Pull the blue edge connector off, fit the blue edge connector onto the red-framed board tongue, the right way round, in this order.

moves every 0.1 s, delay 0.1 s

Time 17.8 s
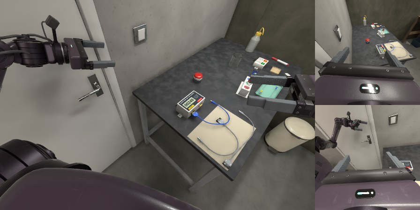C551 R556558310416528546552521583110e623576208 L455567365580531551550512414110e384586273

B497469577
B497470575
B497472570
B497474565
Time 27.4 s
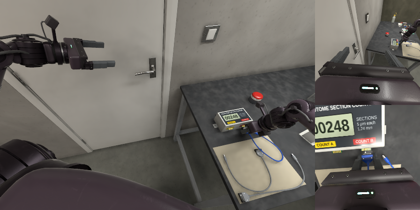C551 R618663336494597524598500521031e615576248 L454567365580531551550512414110e384586269

R496498516503500501500
R496497516
R497495512
R498495502501500500500
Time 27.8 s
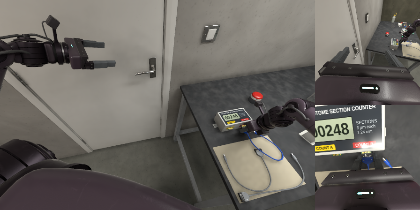C551 R617664338494597525598501522032e614576250 L455567365580532551550512414110e384586270

R500495495500500499500
R500495494
hold
R500496496
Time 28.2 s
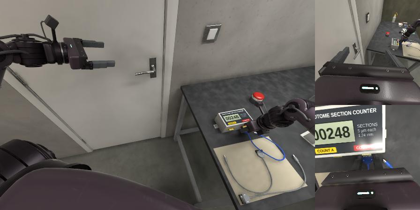C551 R617663336495597524598500521031e615575247 L454567365580532551550512414110e384586268

hold
hold
hold
hold
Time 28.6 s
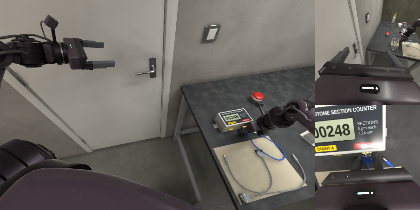C551 R617663336495597524598500521031e615575247 L454567364580531551550512414110e384586268

hold
R501498496500500500500
R502499494498499499500
R502498491494499498500
R501497491489500498500
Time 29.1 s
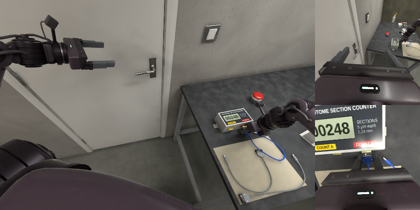C551 R618663335495597523598500522031e615575248 L454567365580531551550512414110e384586268

R501496494487500498500
R500496496487500497500
R499496497489500497500
R499496498492500498500
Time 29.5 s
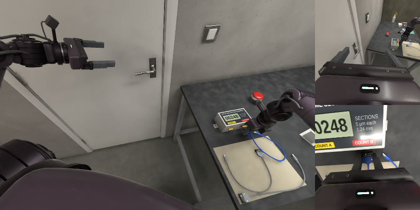C551 R618662333498600506598500522031e609572259 L454567365580531551550512414110e384586268

R500497498
hold
hold
hold
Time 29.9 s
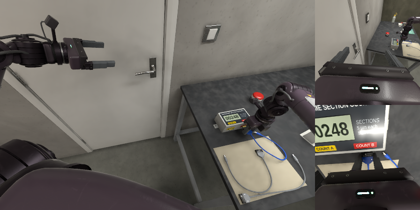C551 R618661333500600498598500522031e604571265 L454567365580531551550512414110e384586268

hold
hold
hold
R499499497
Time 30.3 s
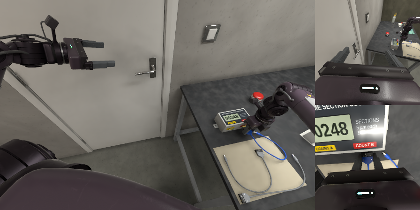C551 R618661333500600498598500522031e604571265 L454567365580531551550512414110e384586268

hold
hold
hold
hold
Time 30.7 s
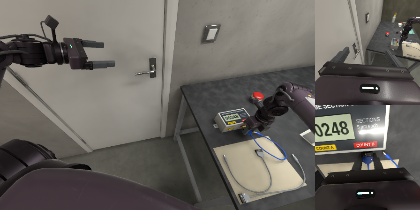C551 R618661333500600498598500522031e604571264 L454567365580531551550512414110e384586268

R500500500502500500500
R500500502504500501500
R499500503
R499499504
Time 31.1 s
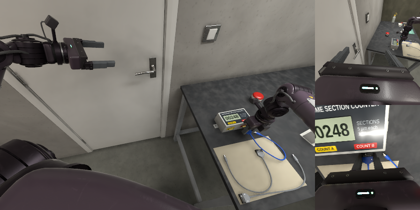C551 R618661334499600502598500522031e605571263 L454567365580531551550512414110e384586268

R498499505
R499499505501500500500
R499500506
R498500508502500500500
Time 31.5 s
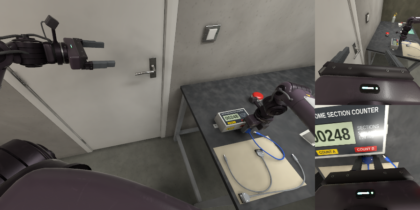C551 R618661336499600502598501522031e603571266 L454567365580531551550512414110e384586269

R498500510
R498500511
hold
hold
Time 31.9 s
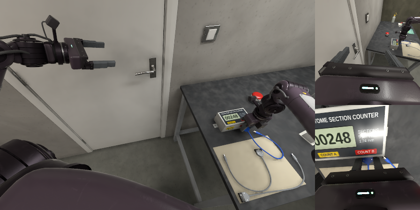C551 R617661338499600501598501522031e600571270 L455567365580531551550512414110e384586269

R500500503
R501500498501499499500
R501500497
R500500497
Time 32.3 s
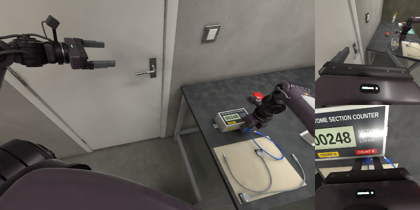C551 R617661337500600502598500522031e601571268 L455567365580531551550512414110e384586269

hold
hold
hold
hold
R500500498
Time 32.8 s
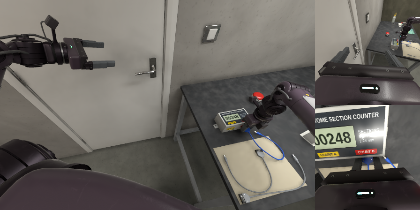C551 R617661337500600502598500522031e602571266 L454567365580531551550512414110e384586268

R500500499500500500527
hold
hold
hold
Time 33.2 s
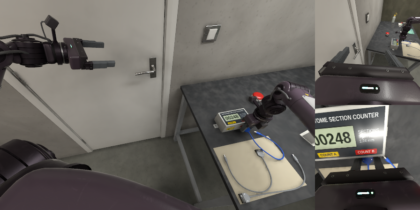C551 R617661337500600502598500522042e602571266 L454567365580531551550512414110e384586268

hold
hold
R500497497
R501491495501500501500
